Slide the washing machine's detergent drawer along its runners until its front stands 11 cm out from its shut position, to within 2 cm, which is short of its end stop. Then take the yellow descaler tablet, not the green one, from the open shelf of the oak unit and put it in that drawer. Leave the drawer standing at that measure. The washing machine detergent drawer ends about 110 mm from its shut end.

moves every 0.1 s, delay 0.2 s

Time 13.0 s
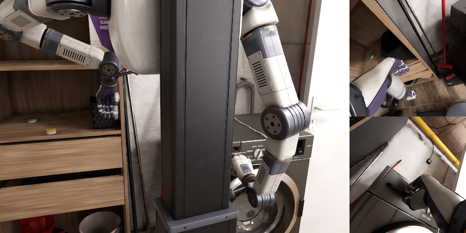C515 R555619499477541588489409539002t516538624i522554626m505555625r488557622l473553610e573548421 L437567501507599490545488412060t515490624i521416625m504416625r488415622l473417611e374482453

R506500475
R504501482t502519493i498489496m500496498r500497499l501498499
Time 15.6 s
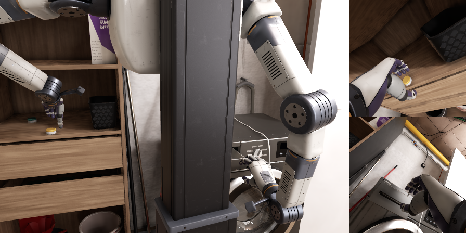C515 R563611470475538589490408537040t515519624i521574625m504574625r487574622l473577609e579538403 L378573507489595530538532413060t515490624i521416625m504416625r488415622l473417611e359483416

L485501503504500502500e500501499
R500500500 L492501501
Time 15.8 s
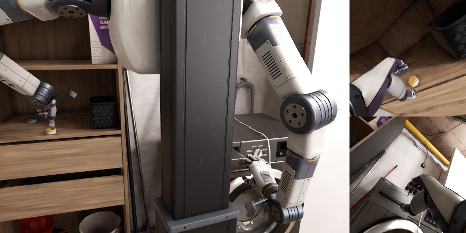C515 R563611470475538589490408537040t515519624i521574625m504574625r487574622l473577609e579538403 L370574507486593535536538415060t515490624i521416625m504416625r488415622l473417611e359485413

L496500501
hold
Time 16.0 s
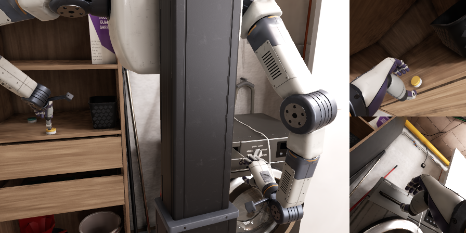C515 R563611470475538589490408537040t515519624i521574625m504574625r487574622l473577609e579538403 L367575508485592537536540416060t515490624i521416625m504416625r488415622l473417611e359485413

hold
hold
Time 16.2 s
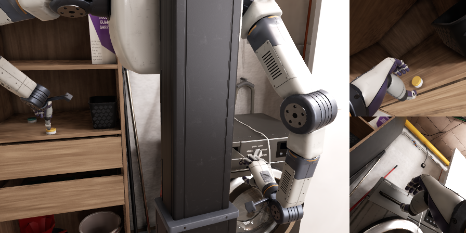C515 R563611470475538589490408537040t515519624i521574625m504574625r487574622l473577609e579538403 L367575508485592537536540416060t515490624i521416625m504416625r488415622l473417611e359485413

L498506506495500498500
L496512512489500496500
L495515516486499495500
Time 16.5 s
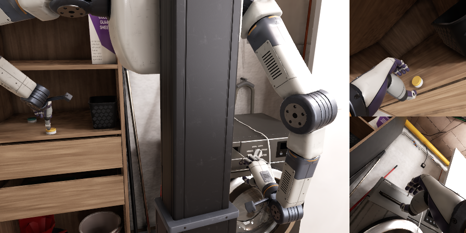C515 R563611470475538589490408537040t515519624i521574625m504574625r487574622l473577609e579538403 L367575508485591537536540416060t515490624i521416625m504416625r488415622l473417611e359485413

L495515514486499495500
L496514511488500495500
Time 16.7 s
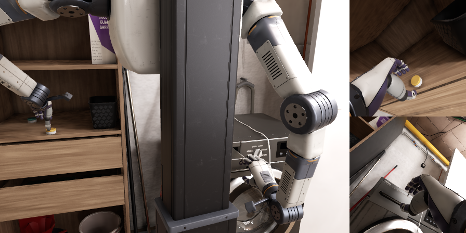C515 R563611470475538589490408537040t515519624i521574625m504574625r487574622l473577609e579538403 L366577510487594531537534413060t515490624i521416625m504416625r488415622l473417611e359484416

L497512508491500496500t500493500i500506500m500506500r500506500l499498498e505500520
L498512504493500497500t500487500i500512500m500512500r500512500l499505498e504503513
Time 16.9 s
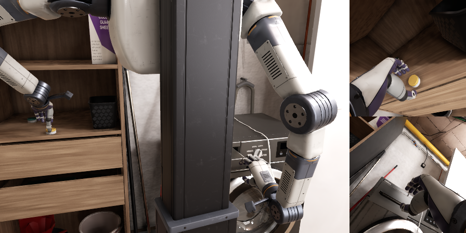C515 R563611470475538589490408537040t515519624i521574625m504574625r487574622l473577609e579538403 L365580512490597522539524411060t515490624i521416625m504416625r488415622l473417611e360483422

L499511502494500498500t500487500i500512500m500512500r500512500e504505511
L499507502t500489500i500512500m500512500r500512500l500509499
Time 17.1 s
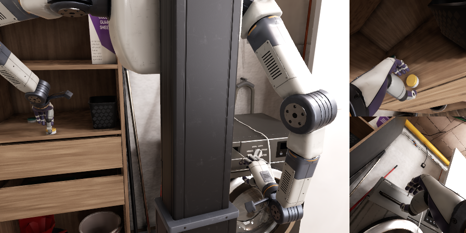C515 R563611470475538589490408537040t515519624i521574625m504574625r487574622l473577609e579538403 L364583514493599515539516409058t515489624i521417625m504417625r488416622l473415611e361482426

Lt500491500i500505500m500507500r500505500l500512500
L500501500t500504500i500499500m500502500r500505500l500506500
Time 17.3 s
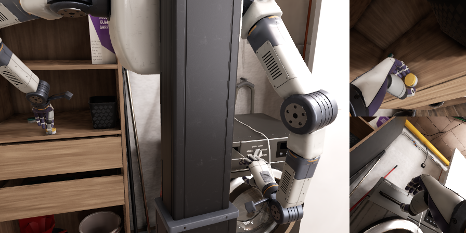C515 R563611470475538589490408537040t515519624i521574625m504574625r487574622l473577609e579538403 L364585514495599511539512409039t515480624i521426625m504426625r488425622l472421609e362483429

Lt501488497i500506498m500502499r500504500l500506500
Lt502475492i499514496m500506497
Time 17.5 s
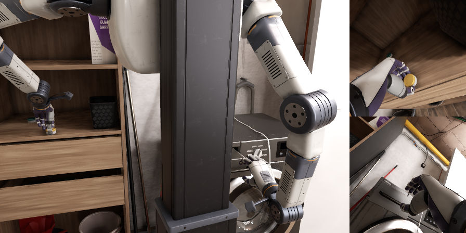C515 R563611470475538589490408537040t515519624i521574625m504574625r487574622l473577609e579538403 L364586515495599510539511409035t515479625i521429626m504430626r488431622l472427609e362483429

Lt504465488i499519495m500509497
hold
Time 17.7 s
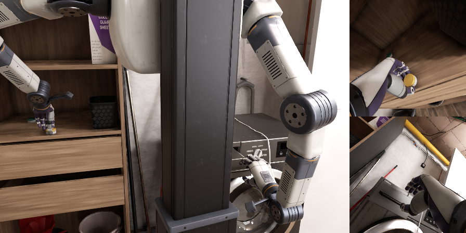C515 R563611470475538589490408537040t515519624i521574625m504574625r487574622l473577609e579538403 L364586514495599510539511409035t515479624i521428625m504430626r488433622l472430609e362483429

Lt504466488i499519495m501510497r500501500l500502500
hold
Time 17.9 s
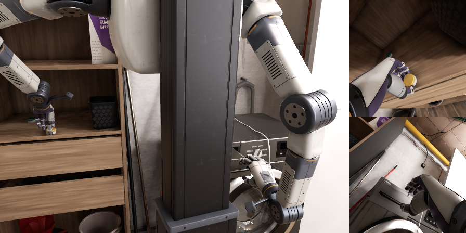C515 R563611470475538589490408537040t515519624i521574625m504574625r487574622l473577609e579538403 L365586514495599509539511409032t515477624i521430625m504430625r488435622l472432609e362483429

L500496500502500500500t503468488i499521494m501511496
L501487496506500502500
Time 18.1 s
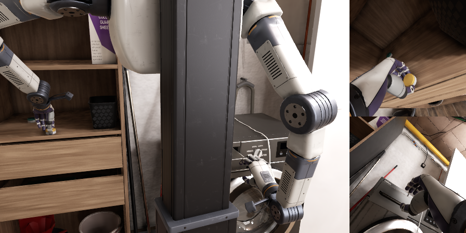C515 R563611470475538589490408537040t515519624i521574625m504574625r487574622l473577609e579538403 L364586514495599510539511409032t515476624i521429625m504430625r488435622l472433609e362483429

L503481490511500504500
L506479485515500506500
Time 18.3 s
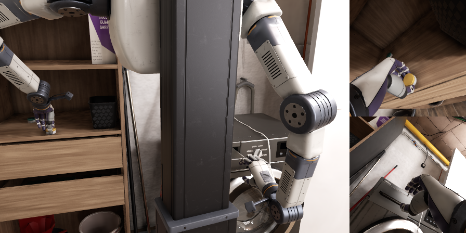C515 R563611470475538589490408537040t515519624i521574625m504574625r487574622l473577609e579538403 L364586515495599510539511409032t515476624i521429625m504430625r488435622l472434609e362483429

L513481481515502507500
L523485480514506507500
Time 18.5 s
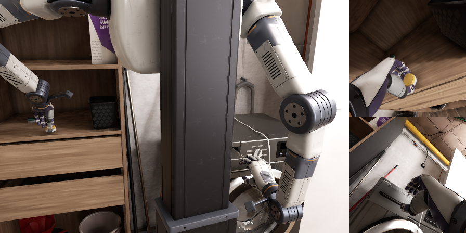C515 R563611470475538589490408537040t515519624i521574625m504574625r487574622l473577609e579538403 L365582513493598517539518410031t515476624i521429625m504430625r488435622l472434609e360484423

L536492483508511505500e498503481
L546500486501515503500e499500494
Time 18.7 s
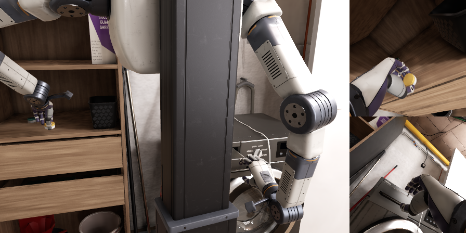C515 R563611470475538589490408537040t515519624i521574625m504574625r487574622l473577609e579538403 L367578510488596527537530412031t515476624i521429625m504430625r488436622l472434609e359486415

L552505490496518501500e500499505
L553508490494518501500
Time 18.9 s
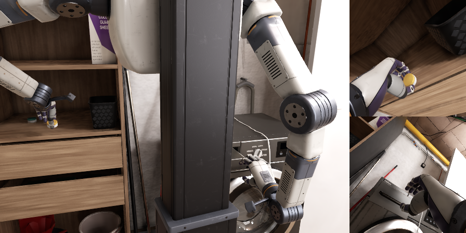C515 R562611470475538589490408537040t515519624i521574625m504574625r487574622l473577609e579538403 L373576506486593534530537412031t515476624i521429625m504430625r488436622l472434609e359487410

L552508491494518501500
L553508490495519501500
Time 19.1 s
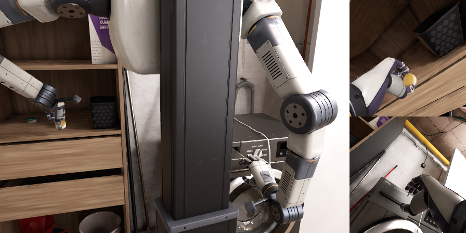C515 R563611470475538589490408537040t515519624i521574625m504574625r487574622l473577609e579538403 L383577504489594534519535408031t515476624i521429625m504430625r488436622l472434609e359487411

L552508491495519501500e503503517
L553508490495519501500e504503520
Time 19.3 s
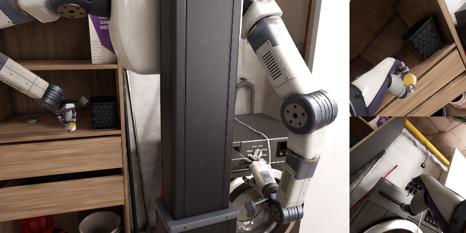C515 R563611470475538589490408537040t515519624i521574625m504574625r487574622l473577609e579538403 L394578502492595531507531405031t515476624i521429625m504430625r488436622l472434609e359488413

L552507492496518501500e506504524
L553508491496519500500e507505525
